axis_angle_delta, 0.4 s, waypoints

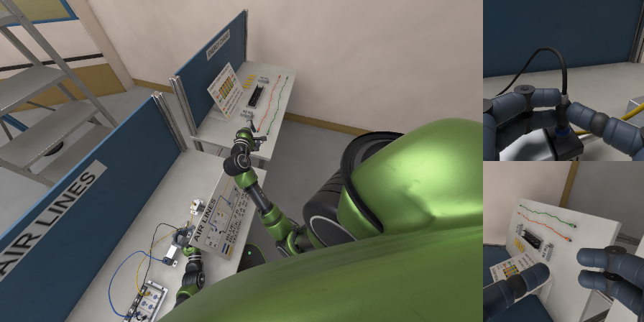R 516 -308 400, 45 -68 -57, -69 14 -71, 24, tips 0 -21 129, 12 20 130, -12 20 131. L 373 185 76, 94 34 -4, 34 -94 -5, 5, tips 0 11 126, 12 -10 130, -12 -12 131. Base. Camera 93 -31 949, 49 -24 -84, -44 -90 0

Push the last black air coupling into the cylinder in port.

right position: 0.0 0.0 0.0; rotation: -0.35 0.94 0.04 0.1; gripper: 2.3; thumb: 0.0 0.0 0.0; index: 0.0 0.0 0.0; middle: 0.0 0.0 0.0
left position: -0.1 0.0 -1.3; rotation: -0.03 1.00 0.02 0.3; gripper: 0.0; thumb: 0.0 -1.2 -0.7; index: 0.0 1.0 -0.6; middle: 0.0 1.3 -0.8
base: 0.0 0.0 0.0
